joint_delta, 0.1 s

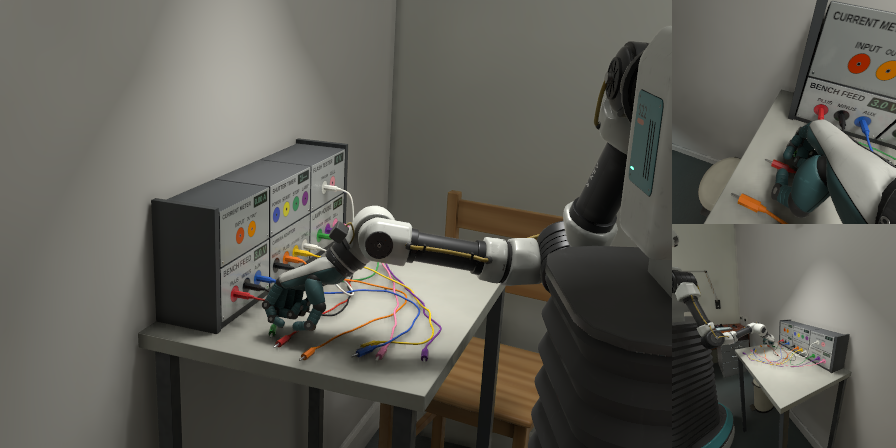R joints 4 24 96 28 -54 34, 505 -329 24, 19 41 -89, 92 -40 2, 6, tips 17 32 107, 18 62 108, 6 44 75, -10 40 66, -21 39 60. Torso joints 439. Base. Camera 393 963 621, 3 -95 -30, -100 -4 2

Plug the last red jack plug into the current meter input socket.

R513483461488522493501t500500500i500500500m500501500r500500500l501500500
